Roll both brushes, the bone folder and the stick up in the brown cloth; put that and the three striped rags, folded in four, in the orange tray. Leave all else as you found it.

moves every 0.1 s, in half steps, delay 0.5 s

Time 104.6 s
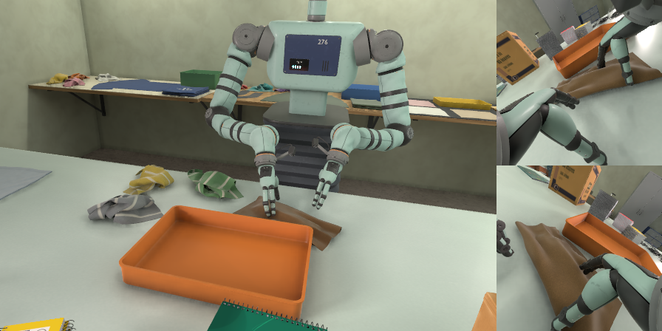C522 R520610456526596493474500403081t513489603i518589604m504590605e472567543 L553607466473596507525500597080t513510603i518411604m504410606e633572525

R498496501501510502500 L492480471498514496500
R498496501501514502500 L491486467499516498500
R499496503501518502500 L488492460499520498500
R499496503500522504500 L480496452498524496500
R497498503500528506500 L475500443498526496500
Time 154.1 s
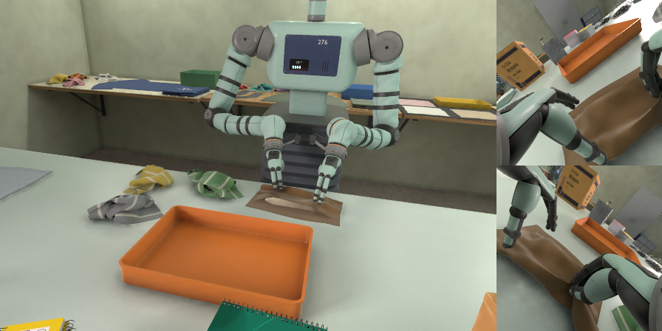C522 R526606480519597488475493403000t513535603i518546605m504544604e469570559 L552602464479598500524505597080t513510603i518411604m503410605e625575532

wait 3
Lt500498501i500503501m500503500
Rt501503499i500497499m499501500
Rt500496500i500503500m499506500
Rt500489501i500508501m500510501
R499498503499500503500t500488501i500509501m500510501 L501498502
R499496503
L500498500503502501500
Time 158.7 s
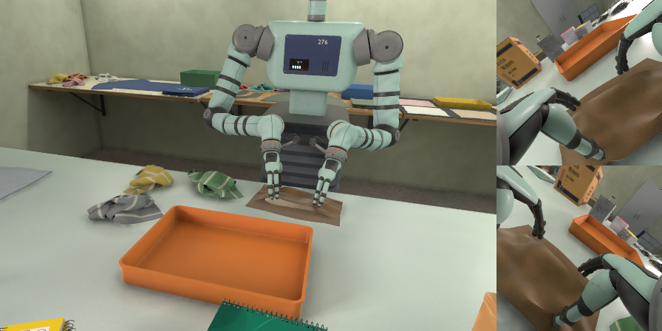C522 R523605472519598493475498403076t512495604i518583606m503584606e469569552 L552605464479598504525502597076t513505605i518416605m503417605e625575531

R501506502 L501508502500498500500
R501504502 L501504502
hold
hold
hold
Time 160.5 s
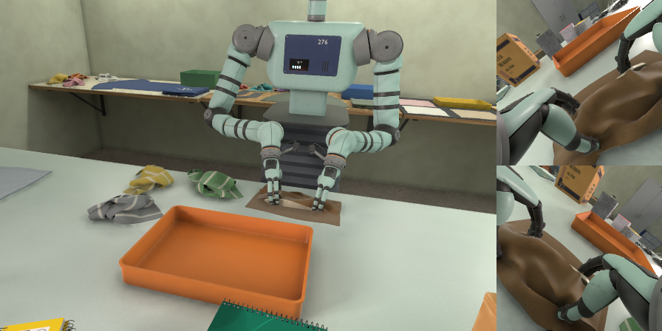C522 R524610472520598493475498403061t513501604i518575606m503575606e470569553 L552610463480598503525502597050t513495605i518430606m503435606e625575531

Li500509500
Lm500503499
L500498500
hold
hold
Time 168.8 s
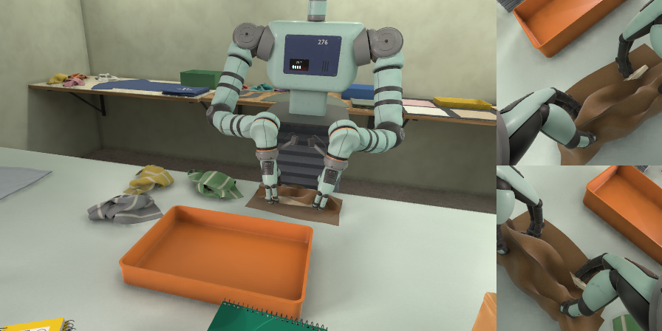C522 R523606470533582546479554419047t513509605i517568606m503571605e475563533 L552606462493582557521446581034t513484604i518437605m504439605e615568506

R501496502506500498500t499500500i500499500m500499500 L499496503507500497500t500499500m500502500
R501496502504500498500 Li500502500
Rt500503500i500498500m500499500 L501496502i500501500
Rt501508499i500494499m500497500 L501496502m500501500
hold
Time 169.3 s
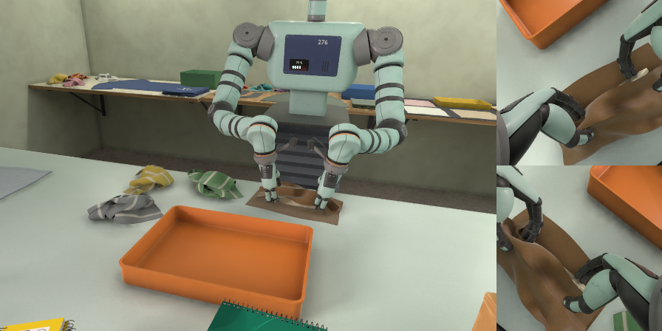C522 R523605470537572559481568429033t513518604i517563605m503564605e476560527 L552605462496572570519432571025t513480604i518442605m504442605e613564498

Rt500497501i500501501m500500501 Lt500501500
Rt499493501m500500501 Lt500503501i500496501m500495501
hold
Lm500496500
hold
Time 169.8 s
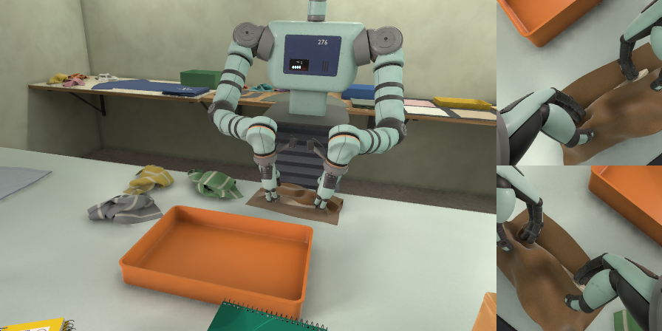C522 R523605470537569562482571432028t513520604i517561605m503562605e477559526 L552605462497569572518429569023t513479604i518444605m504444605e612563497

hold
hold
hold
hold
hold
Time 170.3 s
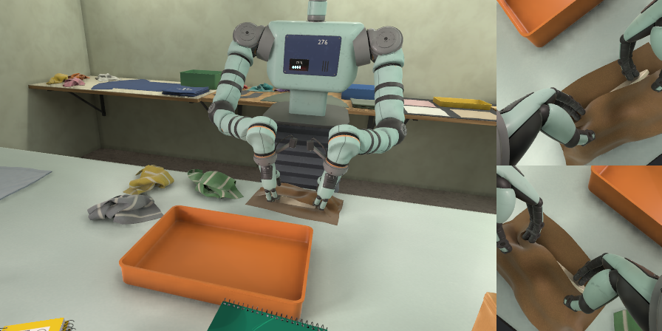C522 R523605470537569562482571432029t512519604i517560606m503561606e477559526 L552605462497569572518429569029t513482605i518440606m504440605e612563497

hold
hold
hold
hold
hold
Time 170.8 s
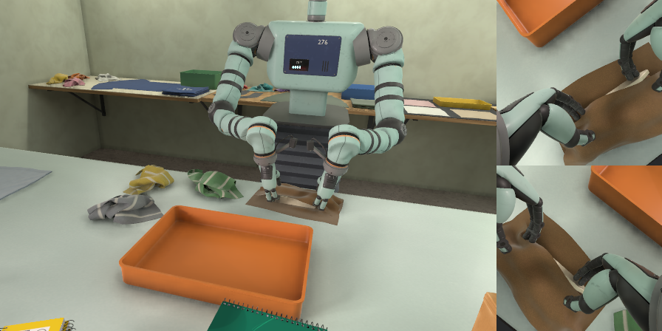C522 R523605470537569562482571432030t512518604i517560606m503561606e477559526 L552605462497569572518429569030t513482605i518440606m504440605e612563497

hold
hold
hold
hold
hold
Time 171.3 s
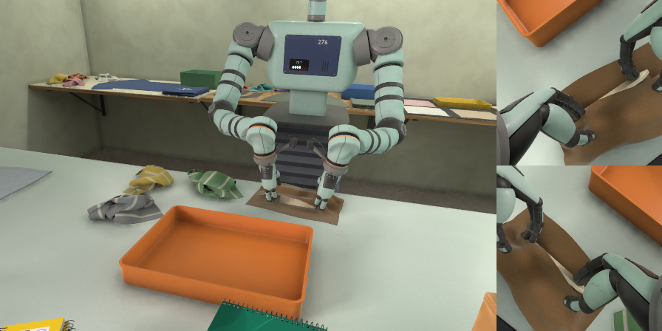C522 R523605470537569562482571432030t512518604i517560606m503561606e477559526 L552605462497569572518429569030t513482605i518440606m504440605e612563497

hold
hold
hold
hold
hold
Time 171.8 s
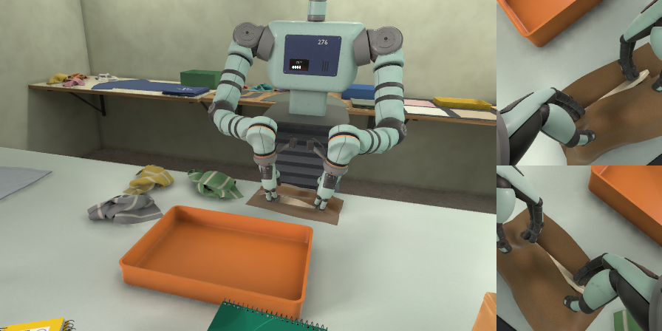C522 R523605470537569562482571432030t512518604i517560606m503561606e477559526 L552605462497569572518429569030t513482605i518440606m504440605e612563497

hold
hold
hold
hold
hold
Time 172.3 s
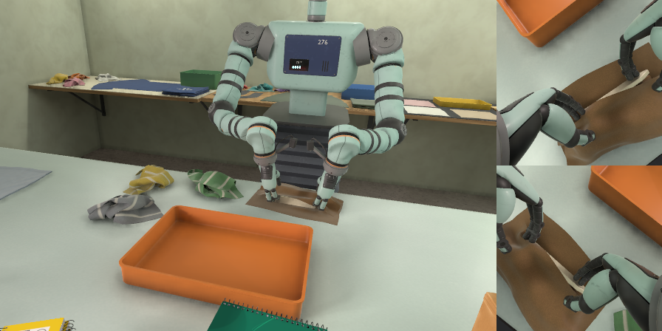C522 R523605470537569562482571432030t512518604i517560606m503561606e477559526 L552605462497569572518429569030t513482605i518440606m504440605e612563497

hold
hold
hold
hold
hold
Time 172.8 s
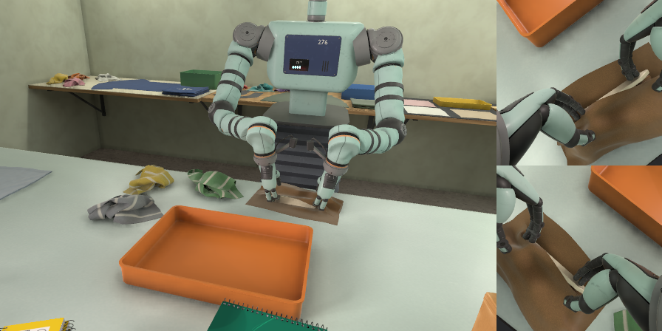C522 R523605470537569562482571432030t512518604i517560606m503561606e477559526 L552605462497569572518429569030t513482605i518440606m504440605e612563497

hold
hold
hold
hold
hold
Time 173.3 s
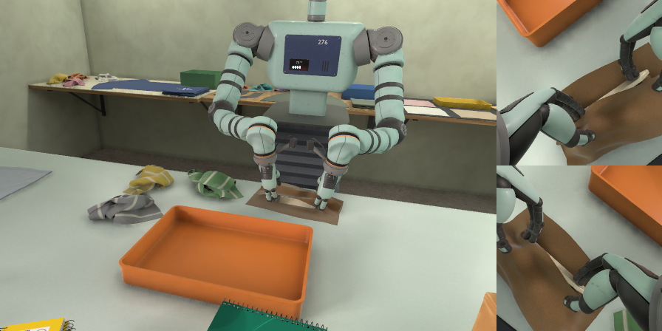C522 R523605470537569562482571432030t512518604i517560606m503561606e477559526 L552605462497569572518429569030t513482605i518440606m504440605e612563497

hold
hold
hold
hold
hold
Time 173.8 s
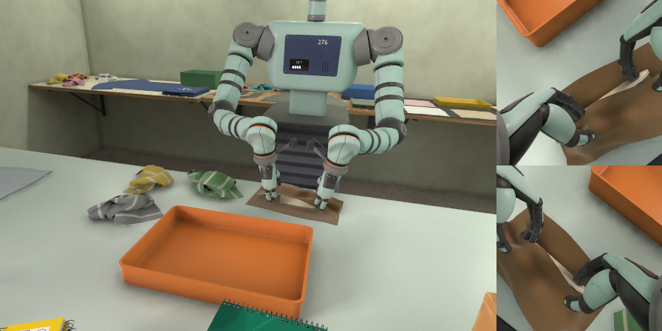C522 R523605470537569562482571432030t512518604i517560606m503561606e477559526 L552605462497569572518429569030t513482605i518440606m504440605e612563497

hold
hold
hold
hold
hold
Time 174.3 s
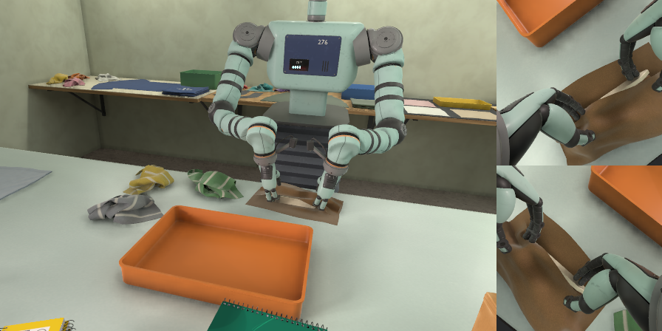C522 R523605470537569562482571432030t512518604i517560606m503561606e477559526 L552605462497569572518429569030t513482605i518440606m504440605e612563497

hold
hold
hold
hold
hold
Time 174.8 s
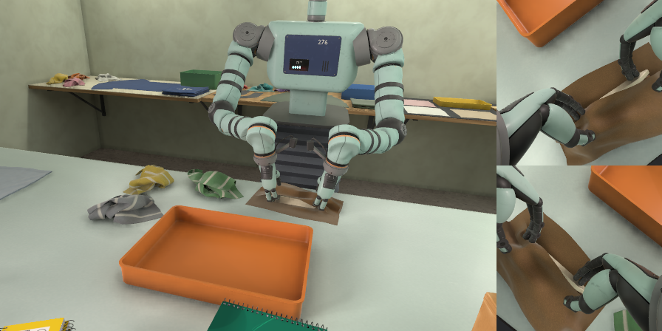C522 R523605470537569562482571432030t512518604i517560606m503561606e477559526 L552605462497569572518429569030t513482605i518440606m504440605e612563497

hold
hold
hold
R497488497496494502500t500499500i500502499m500501499 L500488496496506502500t500501500i500499500m500499501
R492480490491488504500 L501480491492512501500
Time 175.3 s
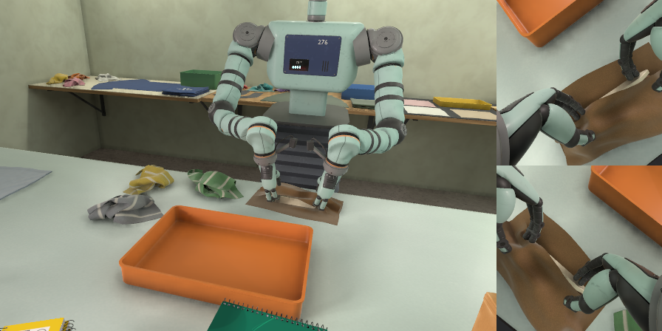C522 R523605470537569562482571432030t512518604i517560606m503561606e477559526 L552605462497569572518429569030t513482605i518440606m504440605e612563497

R490476487487484505500i500501500m500501500 L501476487487514501500m500499500
R490474487485480506500 L502476484486518502500
R492480490487480505500 L502480484486520502500
R491488495486480503500 L501486487486520503500
R490492497486480503500 L503492490484522504500
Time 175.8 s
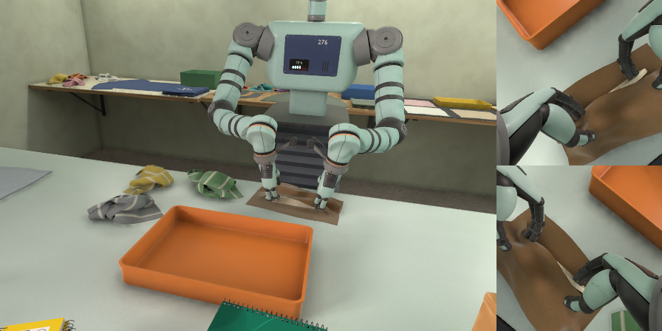C522 R523604470536570562483570431030t512518604i517560606m503561605e477559526 L552604461498570571519430569030t513482605i518440606m504439605e612563497

R490492497484480504500 L503494492484524504500
R490494497484478502500 L505492491485524506500
R491494499486476502500 L505494491485526506500
R489494500486476502500 L503494492485528506500
R489494500484476502500 L503494492486528508500
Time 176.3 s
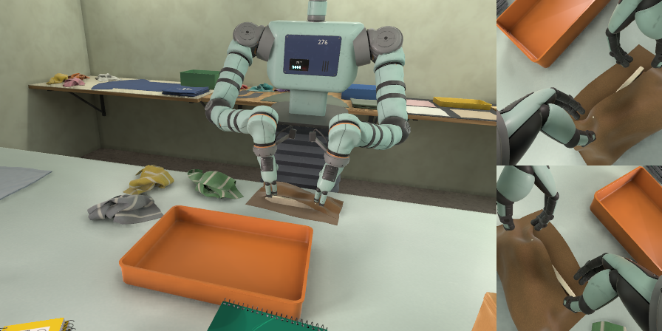C522 R519599466520580556495558419032t512517604i517561606m503562605e474557524 L553599456509580560534441573031t513483605i518439606m504438605e613561494

R489494500483476501500 L506494493486528508500
R490496502483476501500 L506496493486528508500
R488496503485476500500 L506496493486530508500
R488496503485476500500 L506496493486530508500
R490496502485476500500 L504496494487528510500
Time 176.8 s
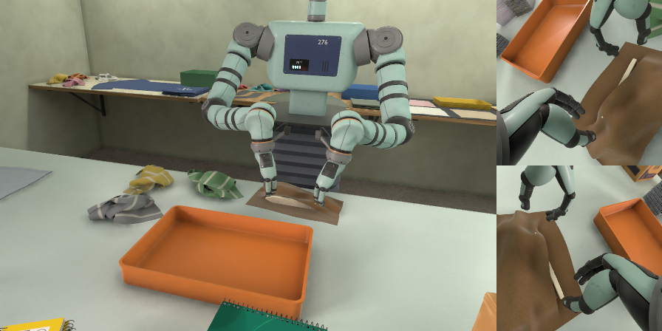C522 R516599465507588547512546412032t512517604i517561606m503562605e471558527 L554599453518588544556454569031t513483605i518439606m504438605e617561494

R493496503487476499500 L505496496489528509500
R491496504488476498500 L505496496490528508500
R491496504488476498500 L505496496492526508500
R493496503488478498500 L504496494493526509500
R494498502490480497500 L502498495495526509500
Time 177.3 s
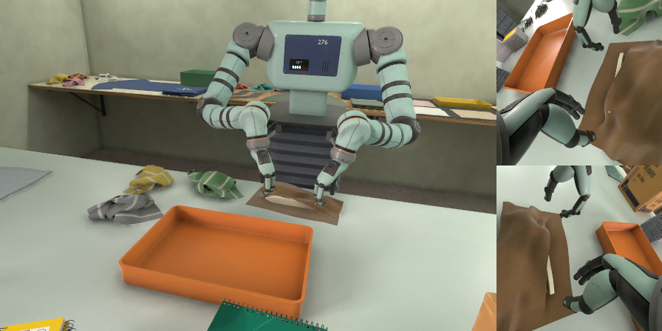C522 R513598465497594533533532411032t512517604i517561606m503562605e466558531 L555598450521594526577468556031t513483605i518439606m504438605e622561495

R496500502491478495500 L501500497497526508500
R495502504491476495500 L503502497497528508500
R495506504491474495500 L502504495495530509500
R494508502493474494500 L502508495496530510500
R494510502493472494500 L503510497497532510500
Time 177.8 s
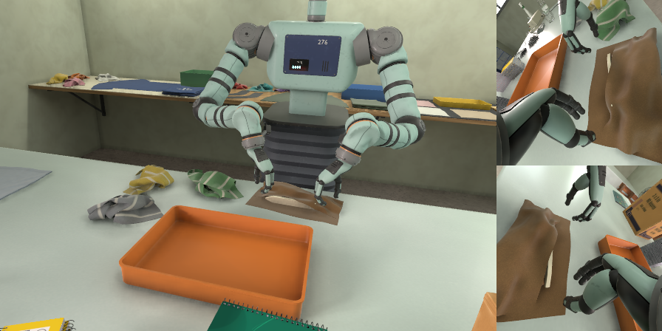C522 R510598465492598520552521418032t512517604i517561606m503562605e462558535 L556598448517598513591479536031t513483605i518439606m504438605e626561495

R497512503491472495500 L501512497497534510500
R497514503491472495500e503506507 L500512496497534510500e485498495
R497514503493474494500 L502512495497532510500
R496514502493476494500 L501514497499530509500
R496512502493476494500 L501514497499528507500
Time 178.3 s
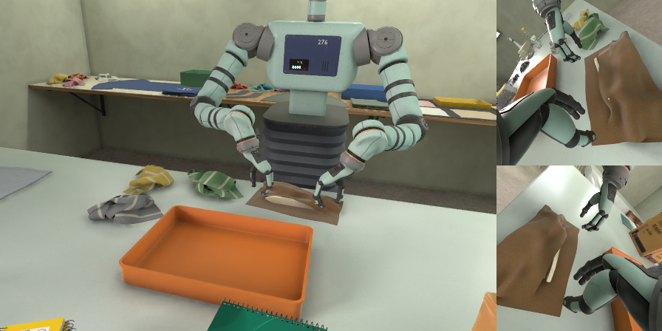C522 R509600465493599511572512431032t512517604i517561606m503562605e459558538 L556600446512599505599488510031t513483605i518439606m504438605e627560494

R497510503496480495500 L501510497499524507500
R497510503497484497500 L502508499498520505500
R499508503497486497500 L503506501500516504500
R501504502497490499500 L501504502499512503500
R501500502500496500500
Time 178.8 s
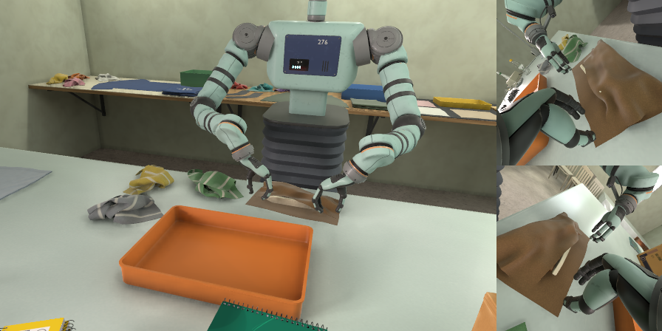C522 R508605464497600503587504451032t512517604i517561606m503562605e459559539 L556605444504600501598497479031t513483605i518439606m504438605e624559492

L500498500
L500498500500500500500
L501496502
hold
R501500502 L502500504
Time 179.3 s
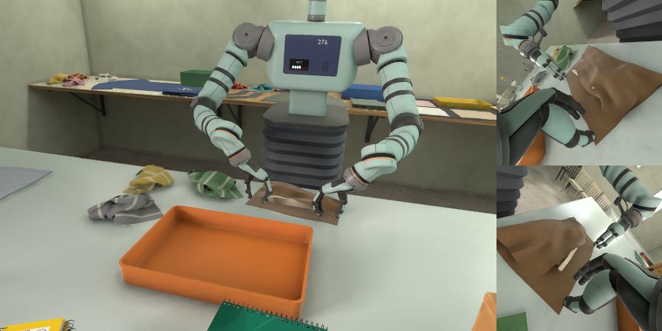C522 R508608464499600499593500463032t512517604i517561606m503562605e460559538 L556608444500600500593500464031t513483605i518439606m504438605e621558490

R502502504 L500502504
R502504506 L498504505
R502506506 L499506507
R502508506500498500500 L500508506
R503506503 L500506506
R503504503 L500504506
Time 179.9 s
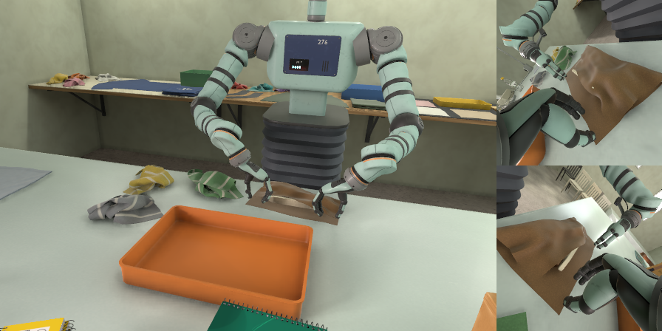C522 R508608465500600500593500463032t512517604i517561606m503562605e460559538 L557608444500600500593500464031t513483605i518439606m504438605e621558490

R502502504 L500502504
L499500503502500499500
hold
L501496502
hold
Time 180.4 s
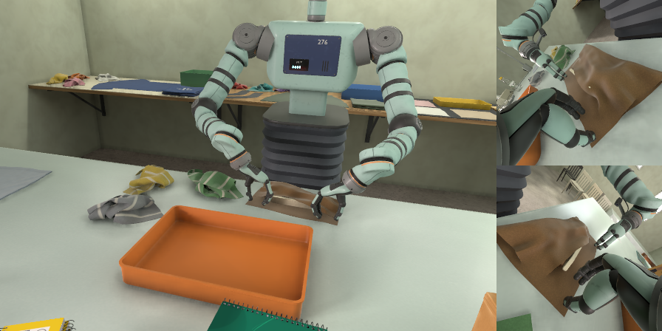C522 R508610465500600500593500464032t512517604i517561606m503562605e461559539 L556610445500600500593500464031t513483605i518439606m504438605e620559491

R501498502
R501500502 L501500502
R501502502 L501502502
R501502502 L501502502
R501502502 L501502502
L501502502
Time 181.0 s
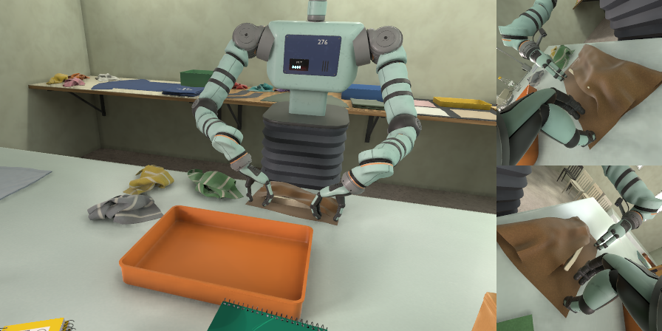C522 R508611466500600500593500464032t512517604i517561606m503562605e461560539 L556611445500600501593500464031t513483605i518439606m504438605e620559491

Rt500502500i500498500m500498500 Lt500498500i500501500m500502500
R502500499t501510498i500493498m500496499 L499502503t500492499i500506499
Rt502521494i500486496m500493498 L497502503t501484496i499511497m500505498
R504500498500500500500t503530488i500480493m501490496 L497502503t502474492i499517495m500508498
R504500500t503525489i500483494m501490497 L497502503t503471488i499519493m500510497
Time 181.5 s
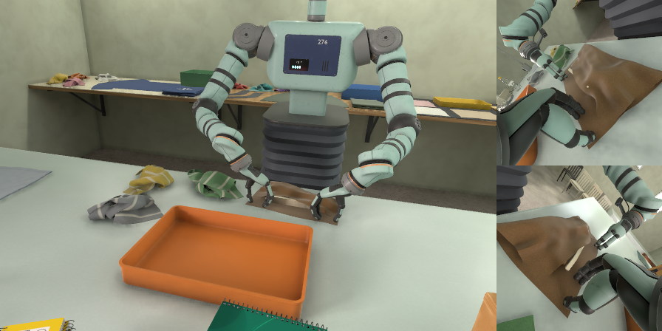C522 R509612466500600500593500464031t512517604i517561605m503562605e461560539 L556612445500600501593500464032t513483605i518439606m504439605e620559491

R504500500t502515493m500492498 L495500504m500509498
R506498500t499484507i500508504m499504503 Lt502484492i500513495m500507498
R506498500t499486507i499506503m500505504 L497500503t503484492i500514495m500505499
R504500500t499487506i499506503m500503503 L497500503m500505499
R504502500t500498501i500504501m500502501 L497502503t503484492i498515494m500505499
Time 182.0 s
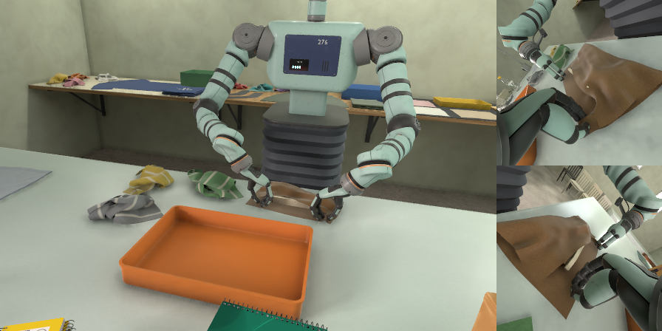C522 R509612465500600500593500464000t514540598i518546601m504553602e462560539 L555612445500600501593500464003t514464600i517452602m504445603e619559491

R504504500t501508498i500497499m500499500 L496502502t502483492m500505499
R504504500t502519492i499489496m500495498 L496502502t503481490i497516493m500505498
R504502500t504527486i499484493m500492497 L495504504t503480490i497517493m500506498
R504500500t503521488m500493497 L495502504t503480489i497517492
R504500500t504516492i500488495m500496499 L497502503t503479489
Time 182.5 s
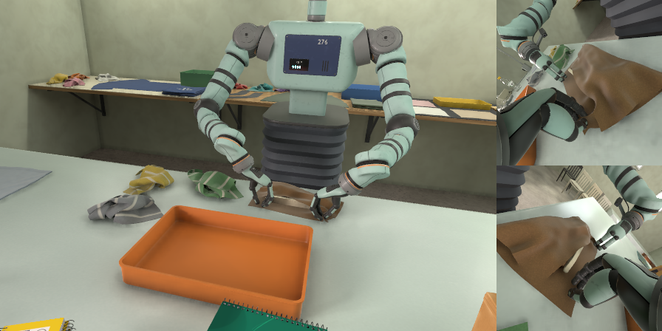C522 R510612465500600500593500464007t513531603i518550604m504551604e463560538 L554612446500600501593500464000t514462600i519453603m504452602e619559491

R504500500t501489505i501505502m500503503 L497502503i497518491m501506497
R504500500t501493505i501502502m500500503 L497502503t504478488
Rt501495504i500501502m500499502 L497502503
Rt501500502m500498502
Rt501502501i500498501m500497501 Li497519491m500507497
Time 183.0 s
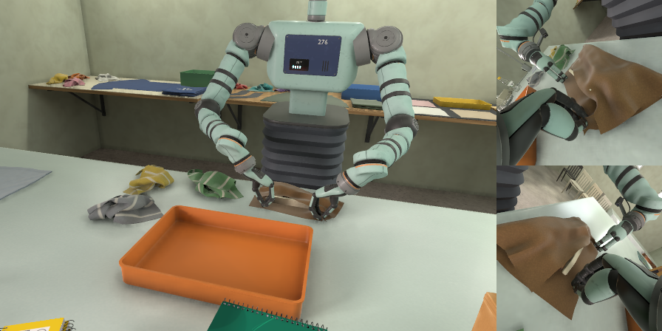C522 R512613464500600500593500464000t511543599i517546603m503546602e463560538 L553612446500600501593500464000t513462601i519454604m503454603e618559491

Rt501503501i500497501m500496501
Rt501504500i500496500m500495500
Ri500494499m500495500 Lt504477487
Ri500494498 Li498520490
Ri500494498
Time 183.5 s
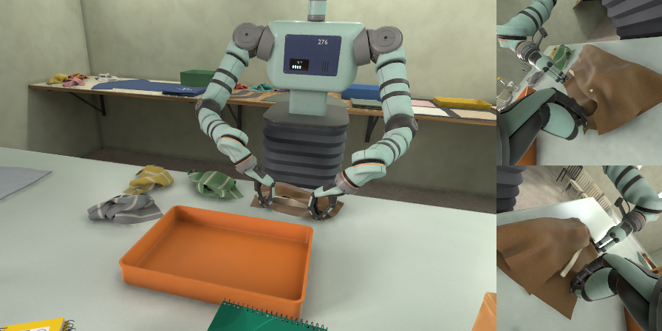C522 R512612464500600500593500464000t512537604i518547605m503544605e464560537 L552612447500600501593500464000t513461601i519454604m504454603e617559491

Rt502516495i499491497m501496498 Lm501507497
Rt504528487i497485492m501493495
Rt506537479i496478488m501489493
hold
Rt505531481i496480489
hold
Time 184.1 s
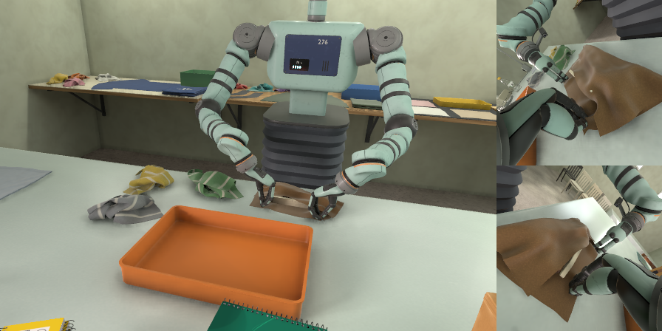C522 R513612464500600499593500464000t512536605i519543606m503539606e464560537 L552612447500600501593501464000t512462601i518454605m503455603e617559491

hold
hold
hold
hold
hold
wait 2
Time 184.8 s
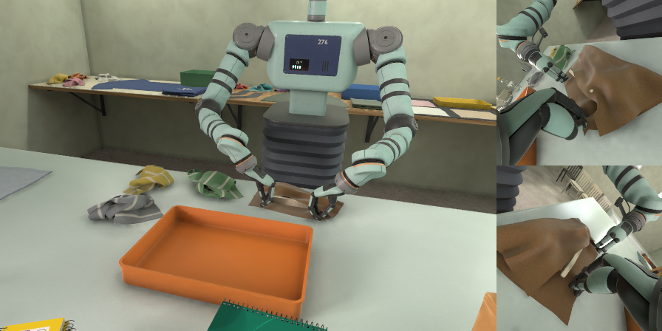C522 R512612464500600500593500464000t512545603i518541605m504538605e464560537 L552612447500600501593500464000t512462601i518454605m503455603e617559491

hold
hold
hold
hold
hold
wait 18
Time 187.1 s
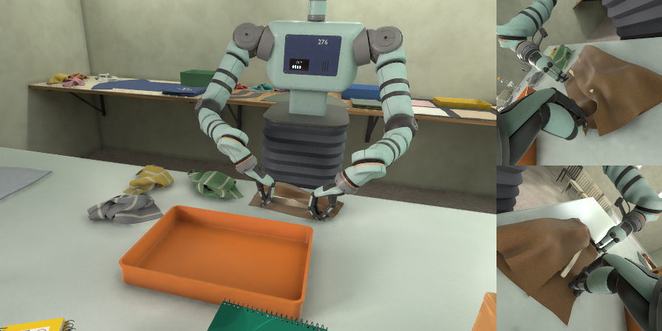C522 R512612464500600500593500464000t512545603i518541605m504538605e464560537 L552612447500600501593500464000t512462601i518454605m503455603e617559491

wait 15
R498502501t505523486i497483491m501493495
R498500501499500498500t502504497i499496497m500504499
R498496501t501484502i500511501m499514501
R497492503t502481502i500515501m500514501
R499490503499500498500t501478503i500512500m499512501
R499490503i499507500m501509501
R498492501500502496500i499502500
R498494501i499500500m501502500
R499496503499500498500t500493500i500505500m500506500
